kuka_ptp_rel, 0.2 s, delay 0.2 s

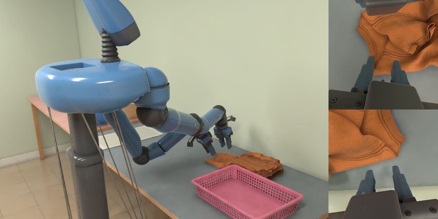R joints -27 59 34 -5 -77 -163, 725 90 62, 29 5 -96, -19 98 0, 36. L joints -18 18 106 -5 -96 9, 594 70 66, 47 -6 -88, -13 -99 0, 35. Torso joints 585. Base. Camera -490 -1222 759, 51 82 -25, 84 -54 -6

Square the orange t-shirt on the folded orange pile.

R: PTP_REL {A1 -0.02, A2 -0.15, A3 -0.18, A4 -0.01, A5 0.34, A6 0.05}
L: PTP_REL {A1 0.05, A2 -0.22, A3 -0.23, A4 0.26, A5 0.50, A6 -0.42}
